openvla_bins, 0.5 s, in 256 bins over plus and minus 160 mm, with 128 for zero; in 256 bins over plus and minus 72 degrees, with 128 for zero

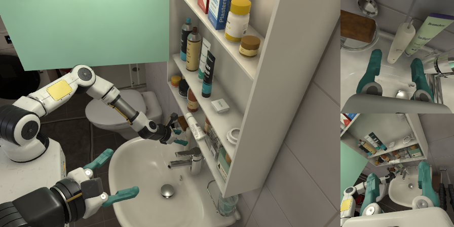R -96 113 521, 66 -27 70, 60 75 -28, 72. L 49 107 1234, 73 23 65, 38 65 -66, 54. Camera 1913, 1 -71 -70

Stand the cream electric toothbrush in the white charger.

128 128 128 128 128 128 255 149 129 141 128 128 128 191
